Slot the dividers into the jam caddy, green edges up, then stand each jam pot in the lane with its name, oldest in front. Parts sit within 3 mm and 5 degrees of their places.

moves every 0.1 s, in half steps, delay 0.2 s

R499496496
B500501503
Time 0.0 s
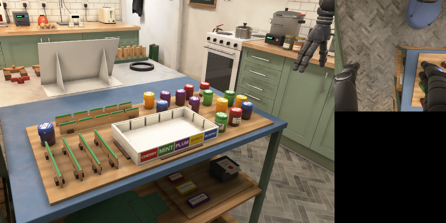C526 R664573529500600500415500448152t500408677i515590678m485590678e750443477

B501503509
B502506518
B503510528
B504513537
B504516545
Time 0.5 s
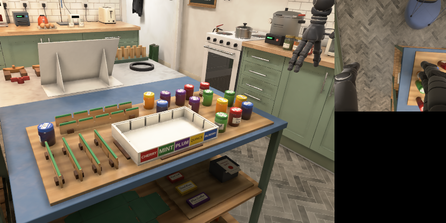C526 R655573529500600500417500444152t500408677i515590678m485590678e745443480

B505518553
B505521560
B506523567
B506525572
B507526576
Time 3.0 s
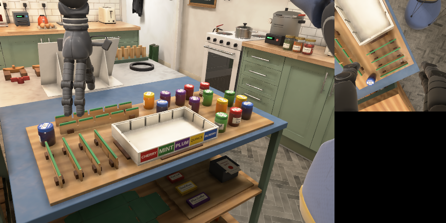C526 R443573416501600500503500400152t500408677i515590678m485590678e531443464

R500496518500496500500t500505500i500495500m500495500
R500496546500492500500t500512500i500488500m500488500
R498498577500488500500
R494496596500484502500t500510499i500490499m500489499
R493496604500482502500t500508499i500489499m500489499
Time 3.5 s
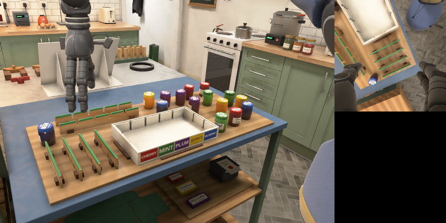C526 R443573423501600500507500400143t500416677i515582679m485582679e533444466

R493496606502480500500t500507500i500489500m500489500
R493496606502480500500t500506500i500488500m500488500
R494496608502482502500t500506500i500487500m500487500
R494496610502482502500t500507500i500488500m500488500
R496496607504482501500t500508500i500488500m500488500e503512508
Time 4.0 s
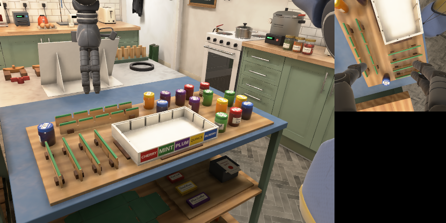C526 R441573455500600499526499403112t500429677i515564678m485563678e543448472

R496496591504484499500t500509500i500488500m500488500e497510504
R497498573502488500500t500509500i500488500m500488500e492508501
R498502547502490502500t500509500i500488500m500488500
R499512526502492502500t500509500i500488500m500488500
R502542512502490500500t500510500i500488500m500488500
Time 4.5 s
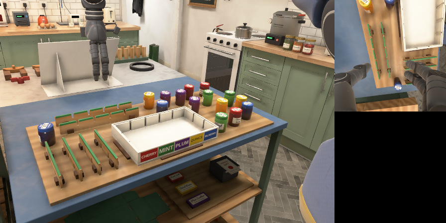C526 R439574477500600499538499407085t500440677i515548678m485547678e544449473

R500574502502488500500t500510500i500488500m500488500
R500594498502484502500t500512500i500488500m500488500
R502602498502482502500t500512500i500490500m500494500
R504604498500486502500t500512500i500495500m500495500
R503598496500490502500t500512500i500497500m500496500
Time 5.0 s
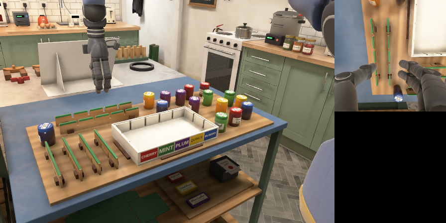C526 R439591479501600500549500413053t500455677i515530678m485530678e539455474

R504580498t500512500
R502558498t500503499i500496499m500496499
R501534496t500512496i500489497m500489497
R501516496t500503499i500498499m500498499
R504504498t500513497i500493498m500493498
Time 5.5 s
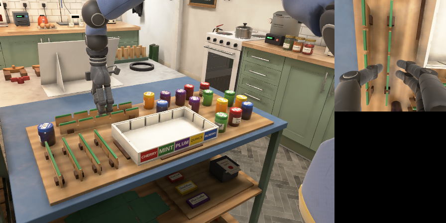C526 R439614479501600500554500416031t500470676i515523677m485523677e531466476

Rt500498502i500506502m500506502
hold
hold
hold
hold
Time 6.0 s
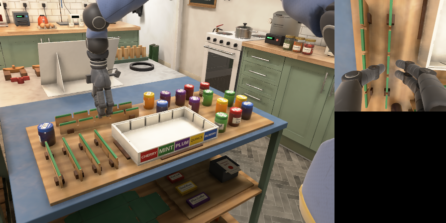C526 R439615479500600500554500416027t500474676i515524678m485524678e532466476

R501494496
R503492496
R503492496
hold
hold
R504496499
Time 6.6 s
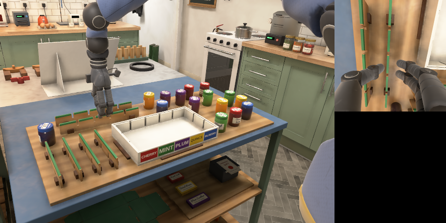C526 R439615479500600500554500416030t500473676i515526678m485525678e532466476

R515496510
R531494522
R545492533500498500500
R549492540
R541494533
R527494521
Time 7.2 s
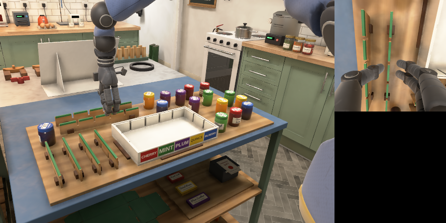C526 R446614484500600500555500416030t500473676i515526678m485525678e538467479

R515494508
R506496501
hold
hold
hold
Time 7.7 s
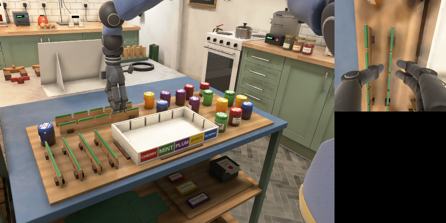C526 R451614489500600500555500416030t500473676i515526678m485525678e545468481

R504506499t500504500i500495500m500495500
R506518501
R506530501t500504500i500495500m500495500
R502532500t500504500i500495500m500495500
R502528498500500502500t500504500i500495500m500495500
R504522498t500504500i500495500m500495500
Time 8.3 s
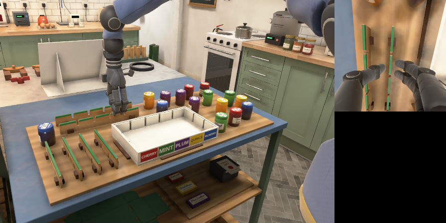C526 R451619489501600500555500416021t500477676i515521678m485521678e542471481

R504514498t500504500i500495500m500495500
R502506498t500504500i500495500m500495500
Rt500504500i500495500m500495500
Rt500504500i500495500m500495500
Rt500504501i500494500m500494500
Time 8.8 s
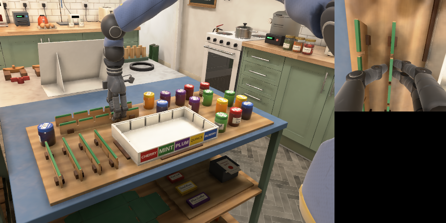C526 R451625489500600500555500416010t500482676i515515678m485514678e542473482

Rt500504500i500500499m500500499
Rt500504498i500495498m500495498
Rt500515492i500486493m500486493
Rt500525486i500477489m500477489
R502492498t500528484i500475487m500475487
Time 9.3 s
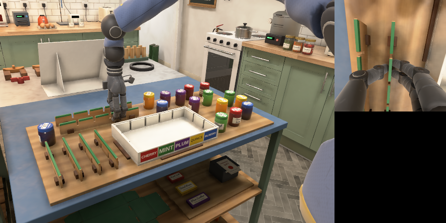C526 R451625489500600500555500416003t500487677i515512678m485512679e542473482

R502480498i500476488
R504464498m500476488
R509442495
R519426492
R536430485498500498500e534462498
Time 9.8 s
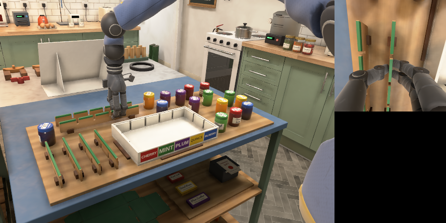C526 R452622489500600500555500416000t500488675i515510678m485510678e543472482

R552448479e529444488
R559460474e519426477
R575472468e514412466
R592482462498500498500e526418468
R602490461e546448484
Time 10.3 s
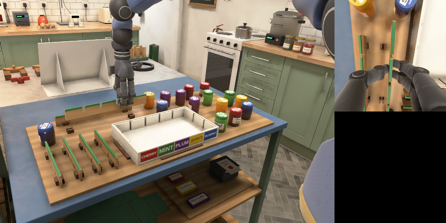C526 R463606484500600499555500416000t500488675i515510678m485510678e554452477

R604494460496500499500e558470495
R602498461
R600498459498500496500
R600496459498500496500
R598496459
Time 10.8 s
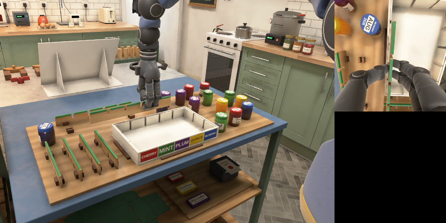C526 R487605475500600498555498416000t500488675i515510678m485510678e567441474

R594498462498500498500e538472485
R586500463
R571504471498500498500
R554512479
R529516488
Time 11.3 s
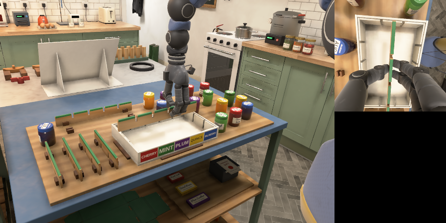C526 R512605464502600497555496416000t500488675i515510678m485510678e580432470

R511516495
R502514498500500498500
R502510498
R502504498
hold
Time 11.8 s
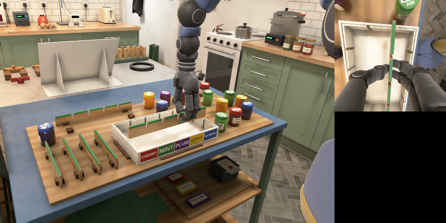C526 R520610462503600496554495416000t500488675i515510678m485510678e581434471

hold
hold
hold
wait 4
R498498502498500502500
R497502504
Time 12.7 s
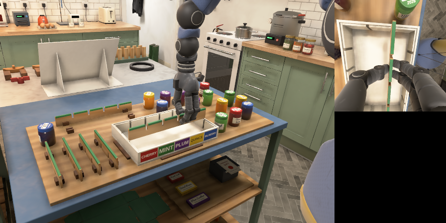C526 R520610462503600496554495416000t500488675i515510678m485510678e581434471

R501506504
R502510500
R504508499
R504506499
R501508496
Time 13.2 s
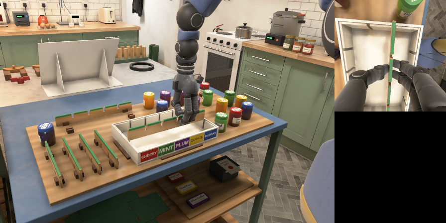C526 R519612463502600495555494416000t500489675i515510678m485510678e581436472

R499510494
R498510496
R498510498
R503512496
R507514495
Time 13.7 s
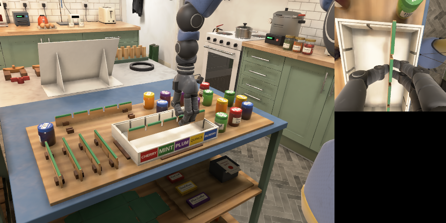C526 R519613463502600495554494416000t500489675i515510677m485510678e581437473

R505518495
R501522496
R501522496
R501524496
hold
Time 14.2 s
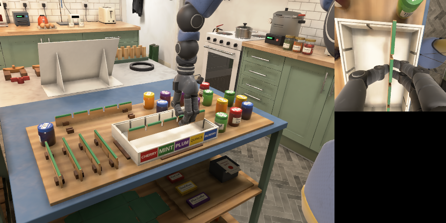C526 R519613463502600495555495416000t500489674i515510677m485510677e581437473

hold
R501514496
R503506496
R503502496
R501498496
hold
